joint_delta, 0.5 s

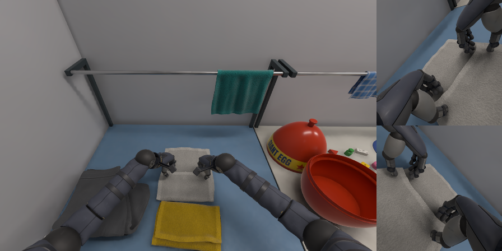R joints 30 23 -50 87 25 -59 28, 552 -73 811, -6 5 -100, 93 35 -4, 29, tips 14 25 125, 21 69 126, 4 69 125, -13 69 122, -27 72 109. L joints 26 19 -39 84 28 -60 11, 566 91 810, -6 -4 -100, -91 42 4, 30, tips 15 -24 124, 21 -70 125, 4 -70 125, -13 -70 121, -28 -72 109. Torso joints 775. Base. Head 0 42. Camera 134 0 1494, 74 0 -67, 0 -100 0

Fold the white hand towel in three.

R445490520512323596578504t501498500i500501500m500501500r500502500l500502500 L448490520515370628552503t500502500i500499500m500498500r500498500l500498500 B500500500
